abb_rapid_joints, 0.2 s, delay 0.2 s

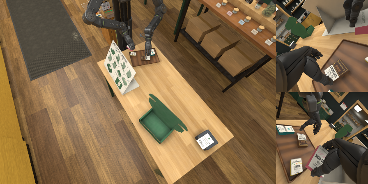R joints 69 52 -118 124 -1 -61 99, 419 -149 154, 13 3 -99, 97 21 14, 75, tips 13 -3 104, 18 85 105, 3 85 106, -10 85 102, -23 81 90. L joints 38 15 -65 82 21 -56 33, 523 -28 111, 0 1 -100, -87 50 0, 73, tips 12 4 104, 18 -82 106, 3 -82 105, -11 -83 102, -23 -81 89. Torso joints 911. Base. Camera 1363 -587 1219, -39 22 -90, 47 88 1
T_ROB_R: MoveAbsJ [68.6,51.9,-118.1,124.3,-1.2,-60.6,98.8], vmax, fine, tool0;
T_ROB_R: g_MoveTo 75.2;
T_ROB_R: Set_thumb [12.6,-3.0,104.2];
T_ROB_R: Set_index [18.0,84.6,105.1];
T_ROB_R: Set_middle [3.3,84.9,105.6];
T_ROB_R: Set_ring [-10.3,84.7,102.3];
T_ROB_R: Set_little [-23.4,80.7,89.5];
T_ROB_L: MoveAbsJ [38.3,14.8,-65.5,81.9,21.0,-55.9,32.9], vmax, fine, tool0;
T_ROB_L: g_MoveTo 73.4;
T_ROB_L: Set_thumb [12.1,4.1,104.1];
T_ROB_L: Set_index [17.8,-81.7,105.5];
T_ROB_L: Set_middle [2.8,-82.0,105.0];
T_ROB_L: Set_ring [-10.7,-82.7,102.0];
T_ROB_L: Set_little [-23.1,-81.3,89.2];
Set_torso [911.3];
Set_base [0.0,0.0,0.0];

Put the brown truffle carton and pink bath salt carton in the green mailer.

T_ROB_R: MoveAbsJ [68.6,51.9,-118.0,124.4,-1.2,-60.6,98.8], vmax, fine, tool0;
T_ROB_R: g_MoveTo 60.2;
T_ROB_R: Set_thumb [12.1,11.4,105.3];
T_ROB_R: Set_index [17.9,76.3,106.8];
T_ROB_R: Set_middle [3.3,81.6,105.1];
T_ROB_R: Set_ring [-10.2,82.6,102.8];
T_ROB_R: Set_little [-23.5,80.6,89.6];
T_ROB_L: MoveAbsJ [35.4,11.1,-66.6,69.5,18.3,-45.1,31.5], vmax, fine, tool0;
T_ROB_L: Set_thumb [12.2,4.1,104.2];
T_ROB_L: Set_index [17.8,-81.8,105.5];
T_ROB_L: Set_middle [2.9,-82.2,105.0];
T_ROB_L: Set_ring [-10.4,-82.1,102.1];
T_ROB_L: Set_little [-23.3,-82.3,88.9];
Set_base [0.1,0.0,0.0];
